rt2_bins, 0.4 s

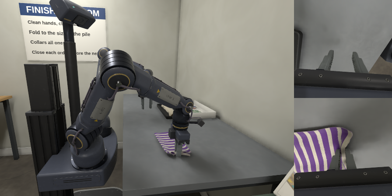R 454 -229 13, 0 7 -100, 0 -100 -7, 12. L 376 199 100, 0 0 -100, -97 -26 0, 46. Base. Camera 221 -826 401, 15 96 -22, 99 -15 1

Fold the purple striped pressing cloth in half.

0 128 131 128 128 128 128 236 128 128 128 128 128 128 148 128 128 128
